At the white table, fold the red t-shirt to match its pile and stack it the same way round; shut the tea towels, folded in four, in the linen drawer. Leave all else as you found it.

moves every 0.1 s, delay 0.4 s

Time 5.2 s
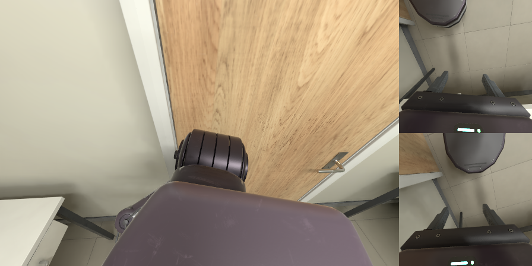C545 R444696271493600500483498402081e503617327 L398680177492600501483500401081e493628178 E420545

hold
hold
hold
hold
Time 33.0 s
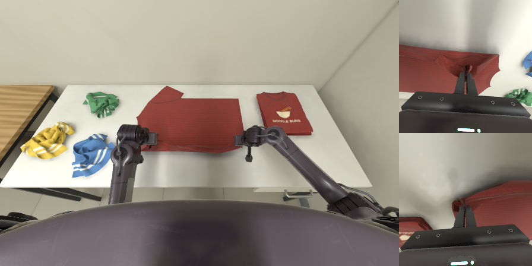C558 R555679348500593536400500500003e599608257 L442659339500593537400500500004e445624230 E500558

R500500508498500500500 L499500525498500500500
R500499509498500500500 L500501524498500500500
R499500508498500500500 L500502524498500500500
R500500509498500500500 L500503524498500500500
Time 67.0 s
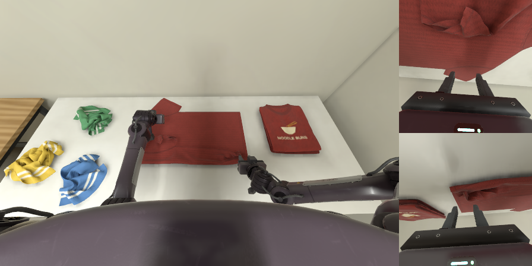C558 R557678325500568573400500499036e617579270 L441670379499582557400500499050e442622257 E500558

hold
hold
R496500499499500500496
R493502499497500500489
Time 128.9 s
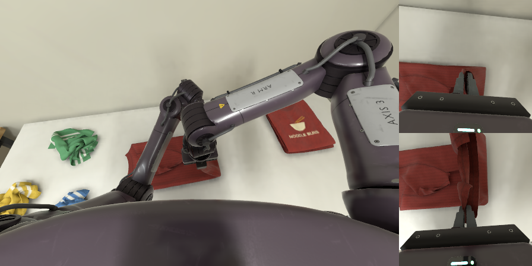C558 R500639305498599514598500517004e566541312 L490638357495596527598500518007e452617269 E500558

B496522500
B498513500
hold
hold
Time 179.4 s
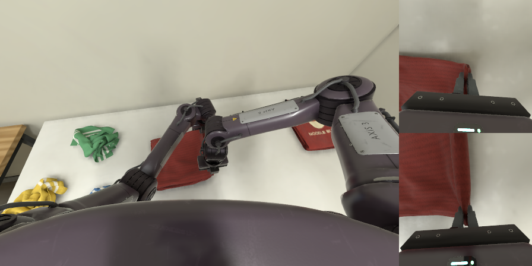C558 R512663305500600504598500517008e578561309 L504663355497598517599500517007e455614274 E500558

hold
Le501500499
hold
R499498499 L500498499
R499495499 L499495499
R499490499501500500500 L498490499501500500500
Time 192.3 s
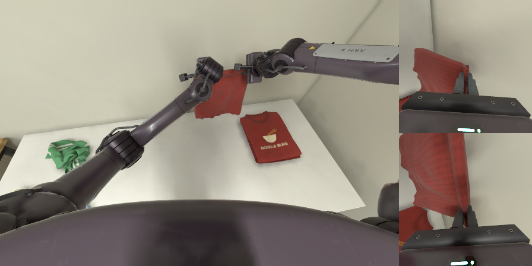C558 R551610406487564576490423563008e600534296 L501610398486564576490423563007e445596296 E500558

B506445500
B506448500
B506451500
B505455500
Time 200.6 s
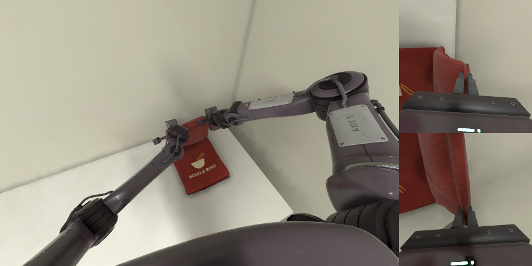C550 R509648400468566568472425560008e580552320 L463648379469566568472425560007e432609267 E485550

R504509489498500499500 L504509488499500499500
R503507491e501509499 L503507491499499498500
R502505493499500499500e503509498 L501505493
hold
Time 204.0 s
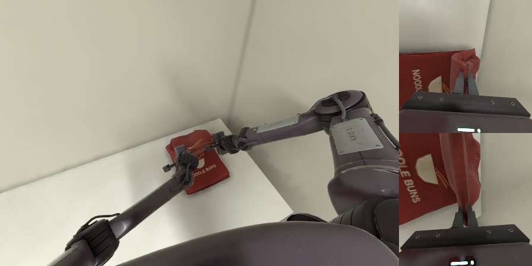C550 R520672377472575560469434568008e587561317 L474672356472575560468434568007e434617256 E485550

R506513484498499499500 L506513485
R506513485498499499500 L506513484499500499500
R506513485498500499500e504512495 L506513484498500499500
R506513484e505513494 L505513485498500499500
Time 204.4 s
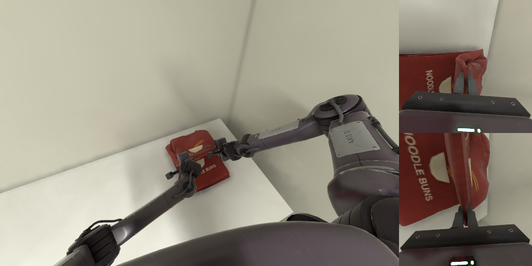C550 R523678371473577558468436570008e587564316 L477678350473577558468436569007e435618253 E485550

R506513484498500499500 L506513485498500499500
R506513485 L506513485
R506513485498500499500 L506513484499500498500
R506513484 L506513484498500498500
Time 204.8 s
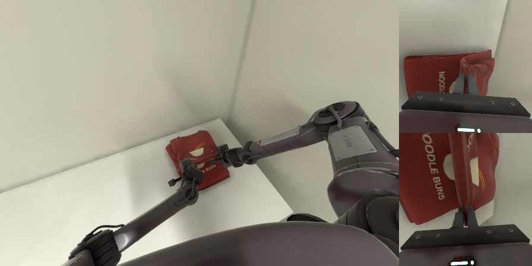C550 R525684365474578556467438571008e589567314 L480685344473578556467438571007e436620251 E485550

R505510486499499499500 L505510486
R505508488499499499500 L505508488
R504505491499500499500 L503506491499500500500
R503504493 L502504493
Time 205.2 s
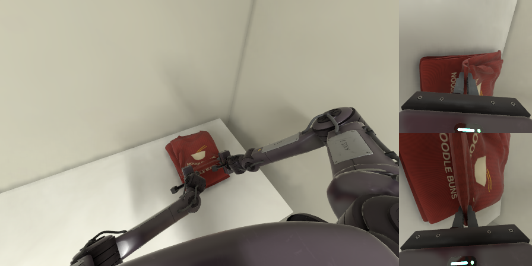C550 R528691359474580555467440573008e590571313 L483691337475580555466440572007e438621248 E485550

R501502496499500499500
hold
hold
hold
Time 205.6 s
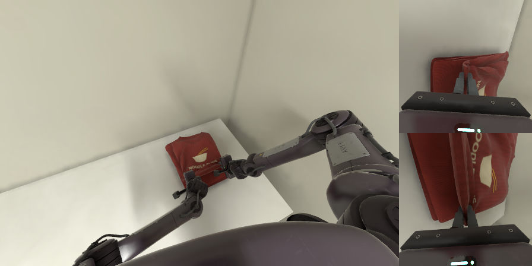C550 R530694355475581554466441573008e590573312 L485694333475581554466441573007e439622246 E485550

hold
R500499498
hold
hold
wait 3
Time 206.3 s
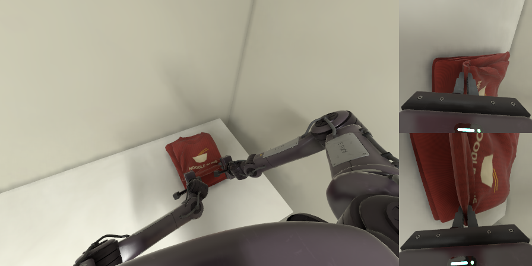C550 R531695354475581553466441573008e590573312 L485695333475581553466441573007e439622246 E485550

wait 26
R500499497 L500500497
R501500495 L501501496
R502501493500500500500 L501501494
R502502492 L502501493
R503502490501500500500 L502502491
R504502489 L503503491501500500500
R503502490 L502503491
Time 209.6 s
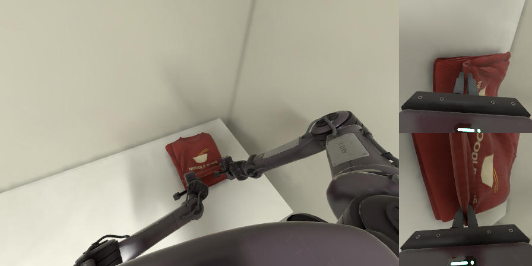C550 R531695353475581553466441573008e590573312 L485695332475581553466441573007e439622246 E485550

R502502491 L502502493
R502502493 L501501494
R502501495500500500500 L501501495
R501500497
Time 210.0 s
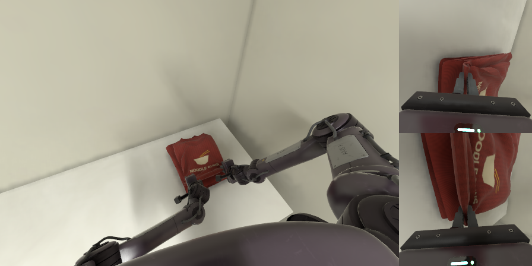C550 R533696349475580554466440573008e591574311 L486696329475580554466440573007e439622245 E485550

hold
L499499499
hold
hold
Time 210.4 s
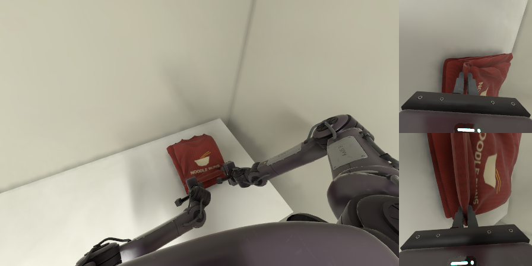C550 R533697347475580555467440573008e591575311 L487697327475580554466440573007e440622244 E485550

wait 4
R500499498500500500510 L499499498501500500509
R500498497500500500518 L500498498501500500519
R500497496 L500497497
R501496497500499499522 L501496496499500500516
R501495495 L501495495
R501493495500500500500 L502493495
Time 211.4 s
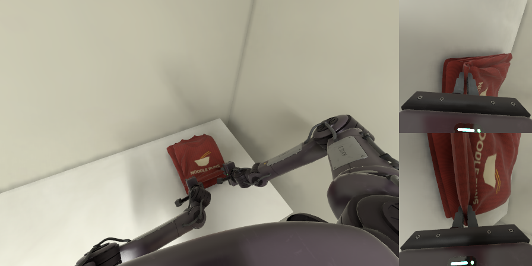C550 R533697347474580555467440572008e591575310 L487697327475579555467439572007e440622244 E485550

R502492493 L502492494
R502490493e509497495 L502490493
R501491495499501500500e511498493 L501489494
R500492497499502501500e509498494 L499489496
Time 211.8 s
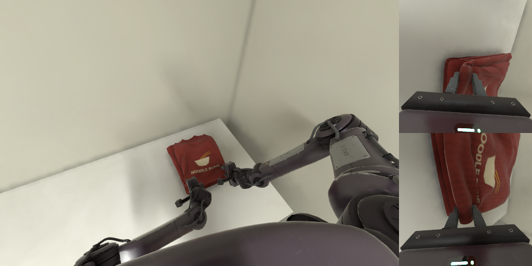C550 R534695346475580555466440572030e593574310 L488696326475580554467440573030e439622245 E485550

R500491499498503502500e508496495 L497486496
R500489499497504502500 L495482495
R501486500497505502500 L489480497
R502484500496506502500 L482480499
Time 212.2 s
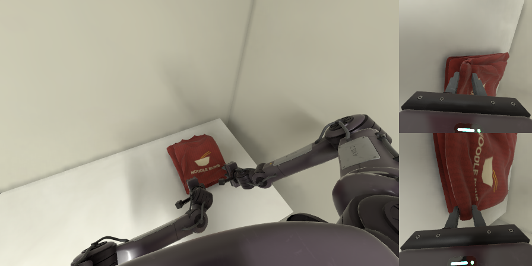C550 R535692344475580554467440573030e597572308 L488691324475580554467440573030e437622245 E485550

R503485501496507503500 L477483501
R504486502496507503500 L473488503
R504488503496507503500 L472490504499500499500
R504489504496507503500 L472490504
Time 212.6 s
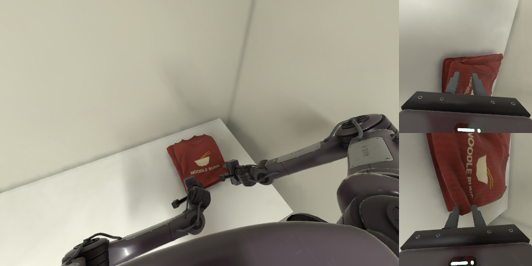C550 R536687344476582552474443578030e600570306 L485684323475580554467440573030e432621247 E485550

R504489505497507503500e509497492 L472490504
R505490505497507503500e509499491 L472491504
R506490505496507503500 L472491504499500500500
R505490505497506503500 L472491504
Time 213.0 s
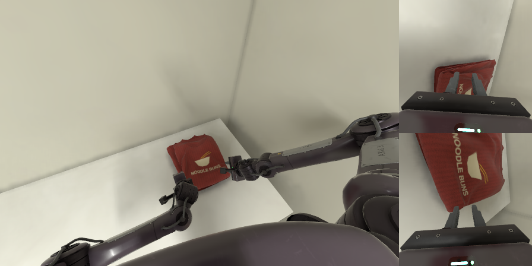C550 R538681346478584549486447584030e605566303 L474678325475581553466441573030e422619244 E485550

R503491505497505503500 L475492503
R503492504497505502500 L480493502
R503494502498504501500 L485494502500500499500
R501496501499503501500 L489496501
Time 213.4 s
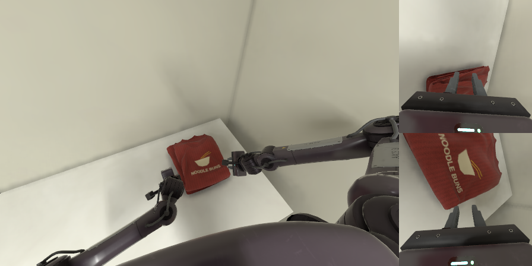C550 R540677348479586547497451587030e609564300 L461674327476581553466442574030e415619238 E485550

hold
hold
R500499499
hold
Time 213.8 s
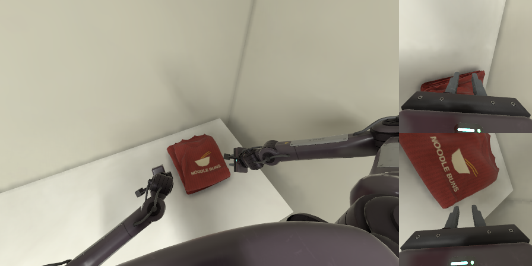C550 R542674350479587545504455589030e610562298 L454672329476582552466443574030e413618231 E485550

hold
hold
hold
L500500499
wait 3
L500499501500498499500
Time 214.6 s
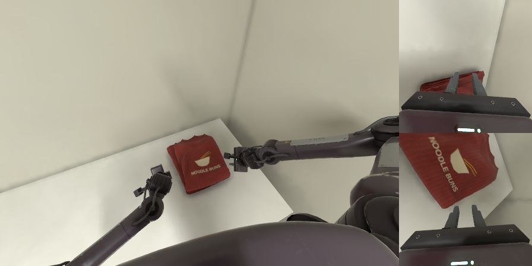C550 R542674350479587545505455589030e610562298 L453672329476582552466442574030e413619230 E485550

L500499503501496498500
L501499506501493496500
L501500508502491495497
L502500510502490493500
L503499513503488492500
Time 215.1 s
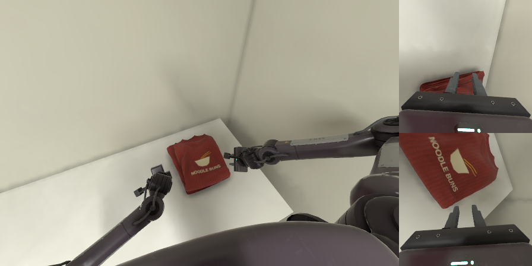C550 R542674350479587545505455589030e610562298 L453672329476582552464443574030e413619231 E485550

L503499514503487492497
L503499514503487492500
L503499514503487492500
L502499514503487492497
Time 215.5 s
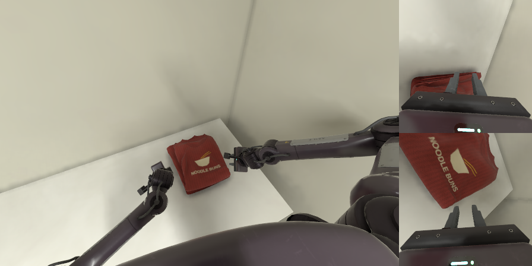C550 R542674350479587545505455589030e610562298 L454672333476583551451444567029e418621232 E485550

L502499514504487492500
L503499513503487492500
L503499514503487492500
L503499514503487492497
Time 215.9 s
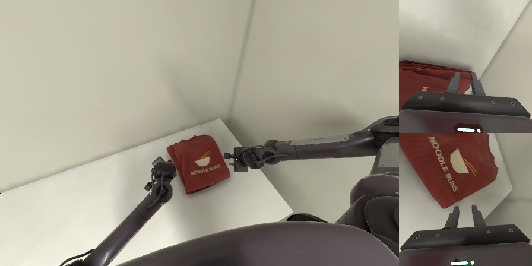C550 R542674350479587545505455589030e610562298 L455672340476583550432449553026e427623236 E485550

L503500514503487491500
L504501516503487491500
L504502517503487492500
L504502515503488493500
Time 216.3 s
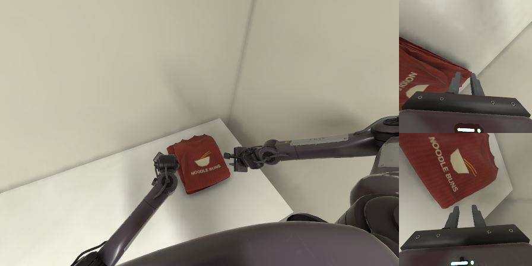C550 R542674350479587545505455589030e610562298 L457672347476584549417456535023e435623240 E485550

L503501508502493496500
L501499502501498499503e497498506
L499499500501499499505e490498505
L501501507502494497500e502496510
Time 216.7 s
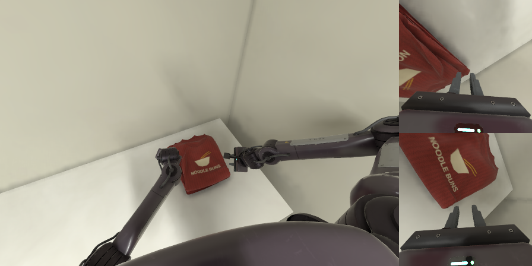C550 R542674350479587545505455589030e610562298 L459673354478585548407467516020e444622245 E485550

L504503513502490494500e514494516
L504502510501493496500e508495513
Le496497506
L499500500501499499500e492498504
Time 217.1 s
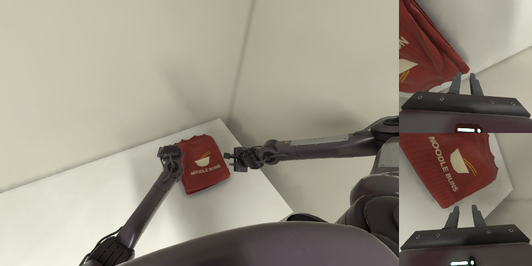C550 R541674350479587545505455589030e610562298 L459673357478585548405470508020e444622247 E485550

L502502507502494496500e503495510
L504504513502490494503e511491517
L505502511501493496500e503492515
Le491496508
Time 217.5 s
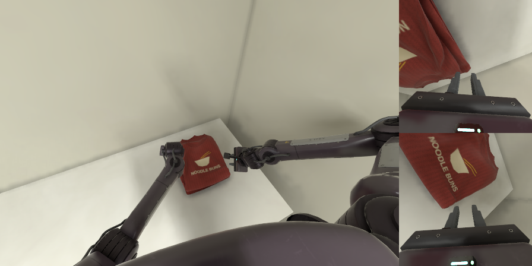C550 R541674350479587545505455589030e610562298 L461675361477585547403475498025e446620251 E485550

Le486498504
L498499498501499499500e488497504
L501501506502495496500e499493511
L505504515502490494505e514489518
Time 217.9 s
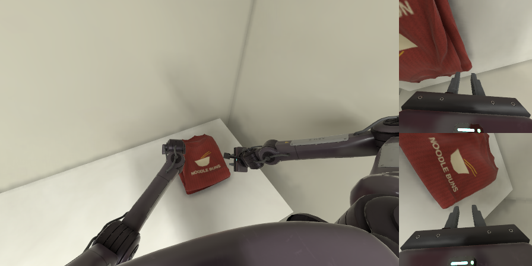C550 R542674350479587545505455589030e610562298 L463676366478586546403481488025e447617256 E485550

L508506520502487493500e523485523
L509506519503487492500e521484522
L505503511502492495500e508488515
Le495494508
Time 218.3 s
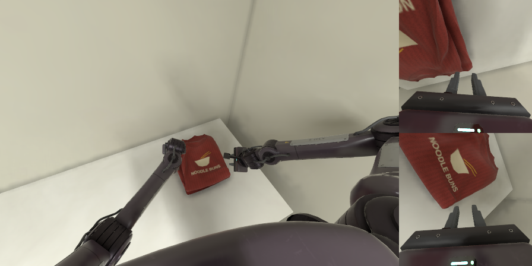C550 R542674350479587545505455589030e610562298 L463677367478586547403483484028e443616259 E485550

Le489496505
L498498498501500499503e490495506
L501500504501497498500e499491511
L504502509501493496500e511486516
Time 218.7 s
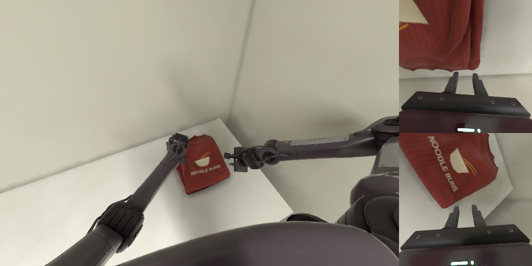C550 R541674350479587545505455589030e610562297 L466679375478586546406493468033e449611266 E485550

L505502510501493496500
L503502507501495497500
L501500502501497498500
L499498499
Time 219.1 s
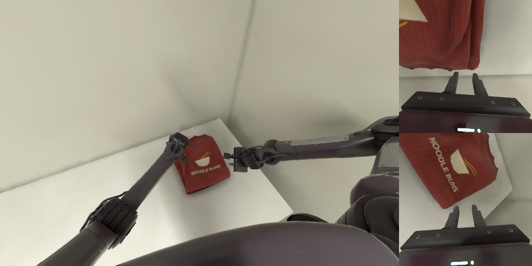C550 R542674350479587545505455589030e611562298 L466679376478586546406495465034e446609269 E485550

hold
hold
hold
hold
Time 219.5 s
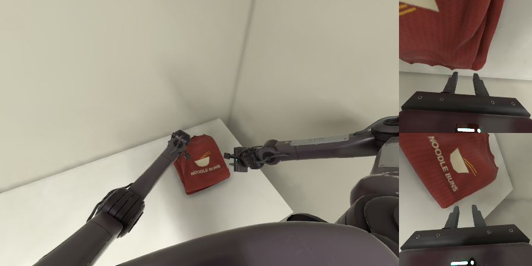C550 R541674350479587545505455589030e610562297 L468681379479587545409500458036e449605272 E485550

hold
hold
L498498497
hold
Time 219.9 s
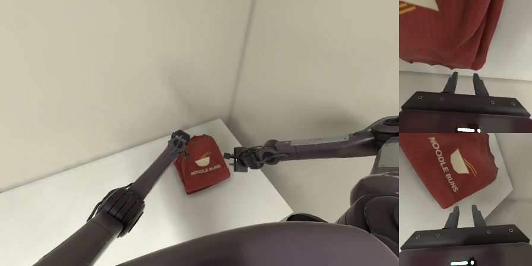C550 R542674350479587545505455589030e610562298 L468681379479587545409500458036e450605273 E485550

hold
hold
hold
hold
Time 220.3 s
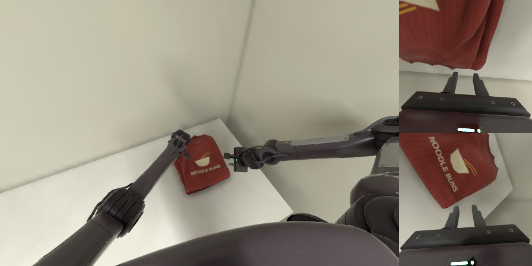C550 R541674350479587545505455589030e610562298 L468681379479587545409500458036e450605273 E485550

R499498498e501504499 L499498498e499505501
Re503507497 Le497511500
Re504508496 L499498498e497514500
R499498499e504509496 Le498514500
Re505511495 Le497517500
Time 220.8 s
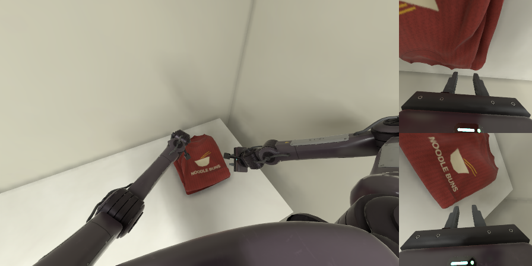C550 R541674350479587545505455589030e610562298 L468680379479587545409500458036e450605273 E485550

Re505512495 Le496518500
Re505513494 Le496519500
Re505514494 Le497519501
Re505515494 Le497519501
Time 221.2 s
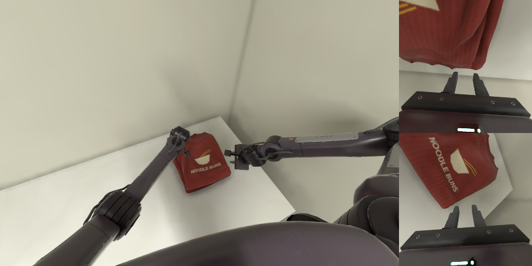C550 R542667350479587545505455589030e612559295 L468674379479587545409500458036e447606271 E485550

Re504515495 Le498518502
Re503514495 Le499517502
Re503514496 Le499516502
Re502513497 L499500498e499514503
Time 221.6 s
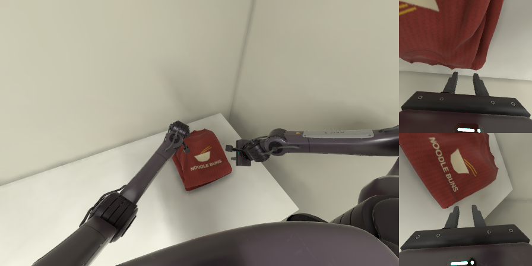C550 R541658350479587545505455589030e615556292 L468665379479587545409500458036e445606271 E485550

R499500499e501511498 Le500511503
Re501509499 Le501508503
hold
Re500503501 Le501502502
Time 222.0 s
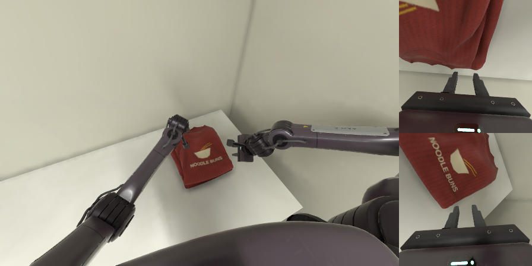C550 R542650350479587546505455589030e617554289 L468656379479587545409500458036e443606271 E485550

hold
hold
hold
hold
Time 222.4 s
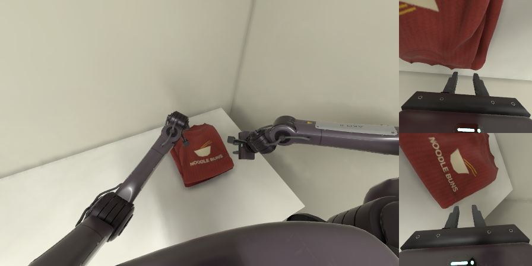C550 R541646350479587545505455589030e618554288 L468653379479587545409500458036e443607271 E485550

L500501500501502500500
L500503502501504500495
L498505503501507500500
L499505505501509500491
L499507507501511500500
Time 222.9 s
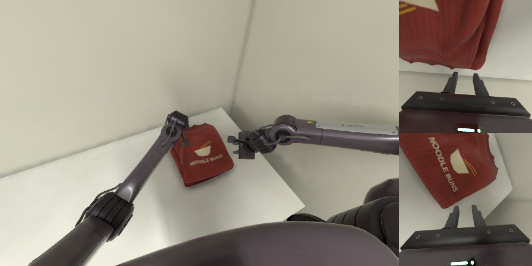C550 R541646350479587545505455589030e618554288 L468652379479586546409500458036e442607271 E485550

L499508509502514500488
L499509508502515500500
L499509508502514500496
L499509509502514500500
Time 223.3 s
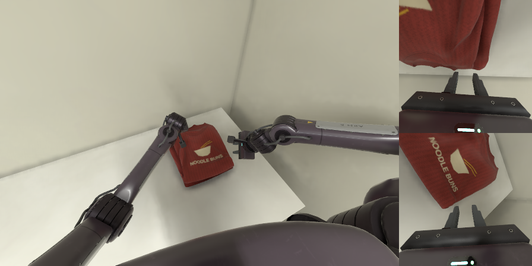C550 R541646350479587545505455589030e618554288 L468655382484586549405500469028e442608270 E485550

L499509509502514500496
L499510508502513500500
L499511506502511500500
L499512503502507500500
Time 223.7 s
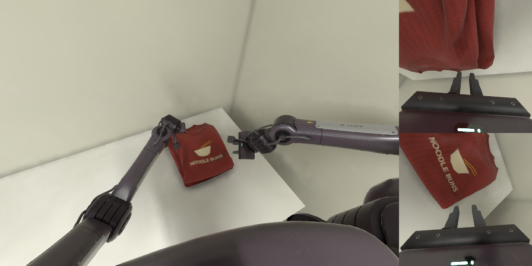C550 R541646350479587545505455589030e618554288 L467659386495584553400500490018e441608270 E485550

L499514500
L499513499500500500500
L499510498
L499507498
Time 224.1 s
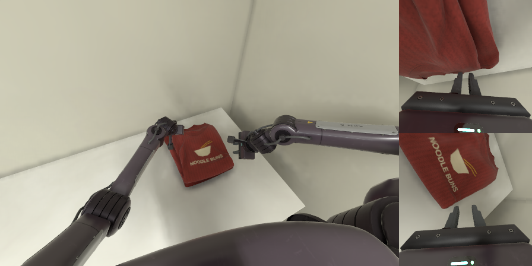C550 R541646350479587545505455589030e618554287 L467664390505583556400500508014e441605273 E485550

L499505498
hold
L499501498
hold
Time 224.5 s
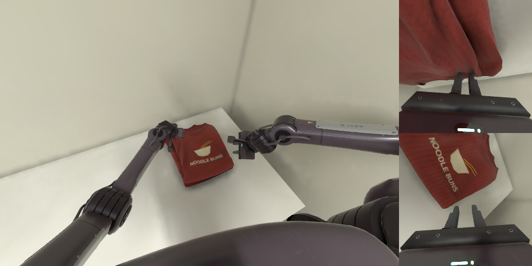C550 R541646350479587545505455589030e618554287 L467670390505583556400500509014e442604274 E485550

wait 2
L497501497
L496501496
L495501495
L493502493
